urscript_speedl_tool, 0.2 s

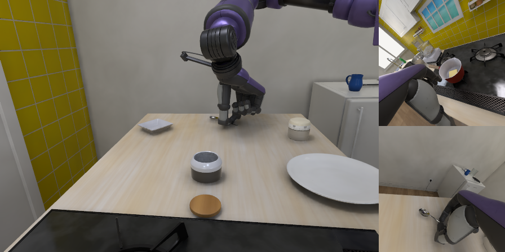R 146 297 844, -8 99 9, 71 -1 70, 0, tips 30 66 196, 32 96 199, 11 76 129, -17 70 116, -37 68 104. L 280 127 30, 0 100 0, 80 0 61, 168, tips 26 19 216, 37 -182 218, 7 -183 219, -22 -184 213, -49 -181 180. Camera 301, -1 34 94, 100 4 0

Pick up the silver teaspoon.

speedl(in_tool([0.000, 0.000, 0.000, 0.00, 0.00, 0.00]), a=5) # right
rq_move(255) # right
set_thumb([0.000, 0.012, 0.000]) # right
set_index([0.001, -0.006, 0.000]) # right
set_middle([0.000, 0.000, 0.000]) # right
set_ring([0.000, 0.000, 0.000]) # right
set_little([0.000, 0.000, 0.000]) # right
speedl(in_tool([0.000, 0.000, 0.000, 0.00, 0.00, 0.00]), a=5) # left
rq_move(0) # left
set_thumb([0.000, 0.000, 0.000]) # left
set_index([0.000, 0.000, 0.000]) # left
set_middle([0.000, 0.000, 0.000]) # left
set_ring([0.000, 0.000, 0.000]) # left
set_little([0.000, 0.000, 0.000]) # left
